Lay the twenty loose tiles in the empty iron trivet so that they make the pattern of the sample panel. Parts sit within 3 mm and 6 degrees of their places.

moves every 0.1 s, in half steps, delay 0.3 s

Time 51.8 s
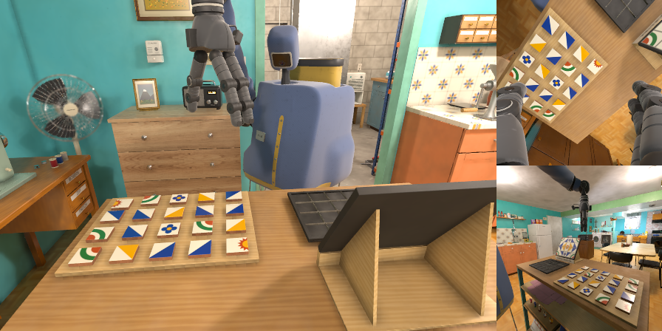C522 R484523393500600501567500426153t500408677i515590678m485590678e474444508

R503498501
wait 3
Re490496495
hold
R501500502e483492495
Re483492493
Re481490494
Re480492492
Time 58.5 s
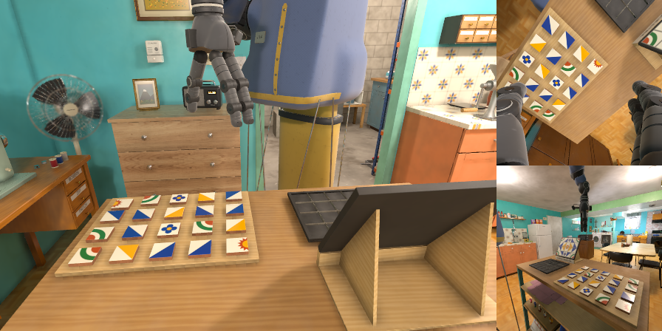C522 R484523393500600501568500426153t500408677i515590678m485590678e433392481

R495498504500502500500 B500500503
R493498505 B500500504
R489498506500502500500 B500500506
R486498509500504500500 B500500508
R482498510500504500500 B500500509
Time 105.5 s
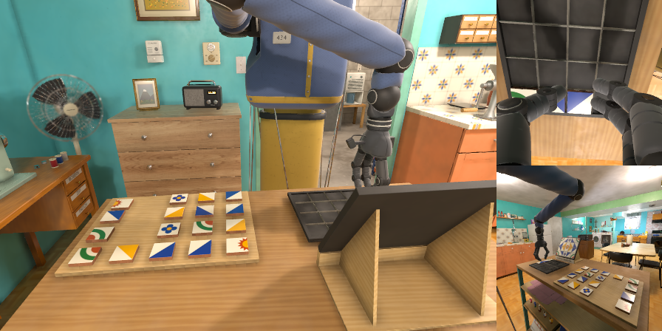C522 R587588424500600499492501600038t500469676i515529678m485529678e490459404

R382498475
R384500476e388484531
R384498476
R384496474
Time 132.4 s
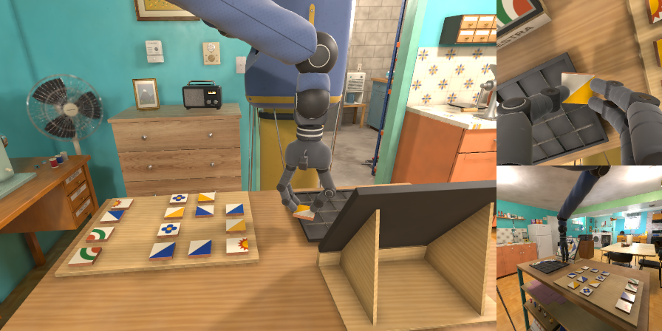C522 R541586400500600500407500537029t500474676i515525678m485525678e448445412

R608506527500470500500e603504485
R593510522500474498500
R576514518500478498500
R554516513500484498500
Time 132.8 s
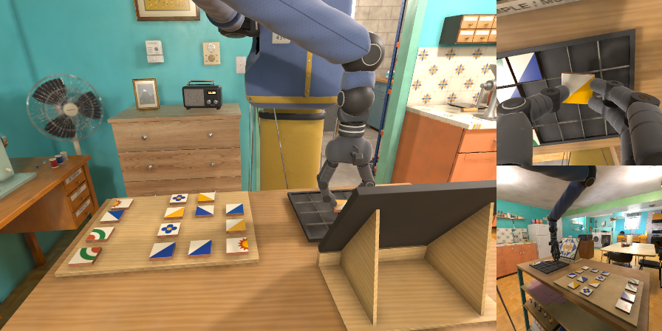C522 R567586407500600500401500511029t500474676i515525678m485525678e473447406

R539516512500490500500
R524512507
R511508506498498498500
R505504503498498498500
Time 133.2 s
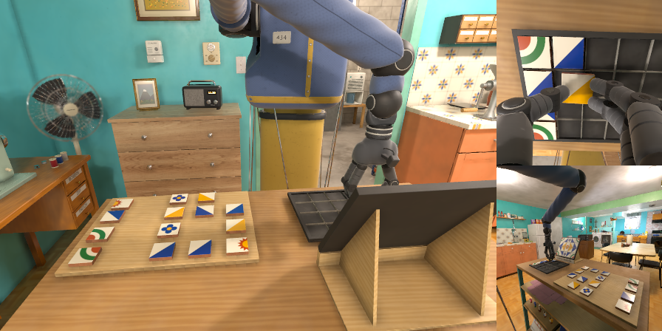C522 R584590410500600501400500494029t500474676i515525678m485525678e490449405

hold
hold
hold
hold
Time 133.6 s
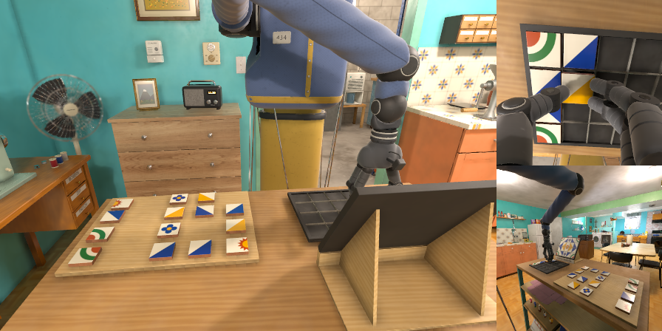C522 R587592411500600500400500492029t500474676i515525678m485525678e494451405

hold
R500498502
hold
hold
R500498502
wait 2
R500502502
R500506502
R500508502
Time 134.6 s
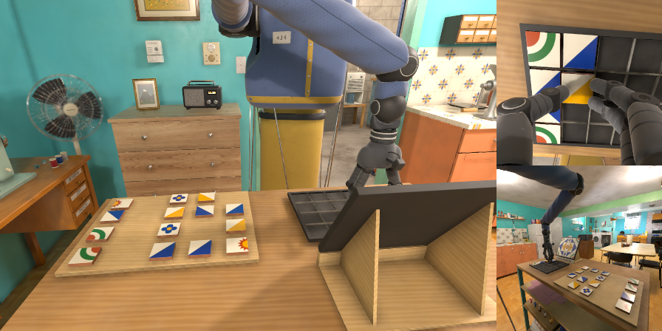C522 R587592411501600500400501492029t500474676i515525678m485525678e494451405

R500508502
R502508502
R502508502
R502506502
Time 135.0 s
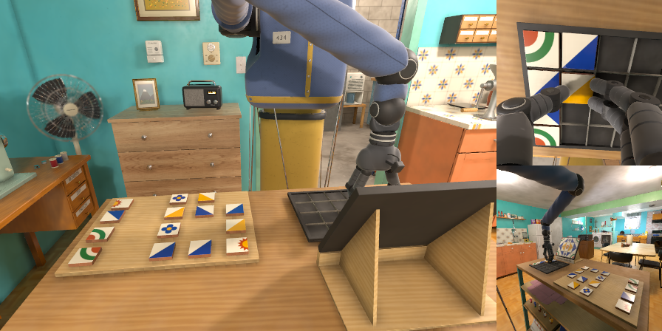C522 R587594411501600500400501492029t500474676i515525678m485525678e494452405

R500504502
R500502502
hold
hold
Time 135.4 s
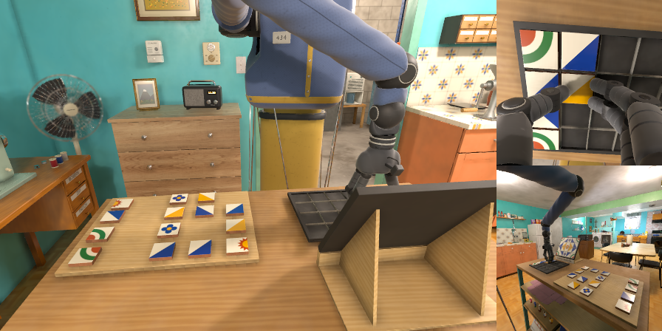C522 R587596411501600500400501492029t500474676i515525678m485525678e494454404

Rt500513496i500490497m500490497
Rt500506498i500495499m500496499
Rt500499500i500501500m500501500
Rt500497500i500503500m500503500
Rt500496500i500504500m500504500
Rm500504501
R502496502t500497500m500502500
R502488502
R493478504t500498500i500501500m500501500
